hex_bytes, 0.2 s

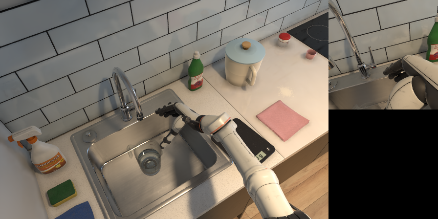R -66 910 630, -73 69 -6, -9 -1 100, 136, tips 21 -16 175, 30 149 177, 6 149 178, -18 150 173, -40 146 146. Camera 1895, -5 78 62, 100 6 0

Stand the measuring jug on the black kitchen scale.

6EA7608C58247EA7CB000800800800800800800800800800800800800800800800
